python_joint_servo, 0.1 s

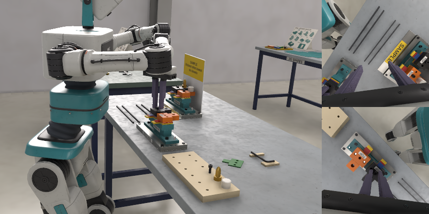R joints 95 6 -85 102 -84 94 -147, 345 48 127, 0 0 -100, -89 45 0, 18. L joints 100 71 -83 130 -77 100 -137, 330 281 152, 0 0 -100, 30 95 0, 87. Torso joints 366. Base. Camera 455 -1417 546, -6 96 -28, 100 8 5
right.servo_j([1.664, 0.098, -1.483, 1.775, -1.462, 1.644, -2.558])
right.gripper.move(0.018)
left.servo_j([1.739, 1.239, -1.446, 2.274, -1.346, 1.747, -2.389])
left.gripper.move(0.087)
torso.move(0.366)
base.move(0.000, 0.000, 0.000)

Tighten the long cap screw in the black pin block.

right.servo_j([1.658, 0.097, -1.478, 1.774, -1.466, 1.649, -2.837])
right.gripper.move(0.000)
left.servo_j([1.739, 1.239, -1.446, 2.274, -1.345, 1.748, -2.389])
